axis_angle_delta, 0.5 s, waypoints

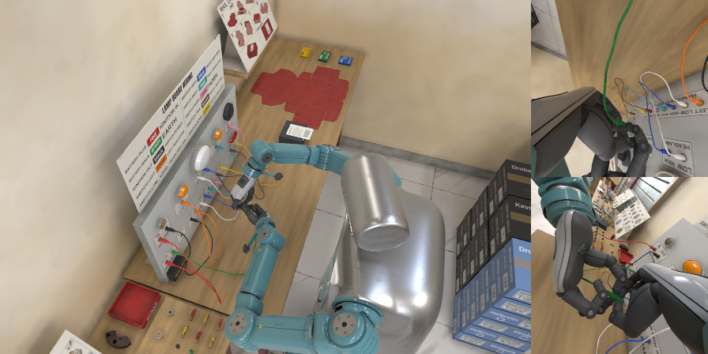R 484 -168 200, 0 0 -100, 51 86 0, 0, tips 17 36 105, 19 56 107, 6 45 62. L 477 -168 213, 88 -47 6, 29 64 71, 2, tips 18 -34 106, 19 -58 108, 6 -44 74. Base. Camera 157 573 1329, 20 -61 -77, -95 -32 0

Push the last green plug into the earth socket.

right position: 0.0 0.0 0.0; rotation: 0.00 0.00 1.00 0.5; thumb: 0.2 1.3 -0.6; index: 0.3 -1.4 -0.9; middle: 0.0 0.0 0.0
left position: 0.0 0.0 0.0; gripper: 0.0; thumb: 0.2 -1.9 -1.2; index: 0.4 1.9 -1.3; middle: 0.0 0.0 -0.4
base: 0.0 0.0 0.0
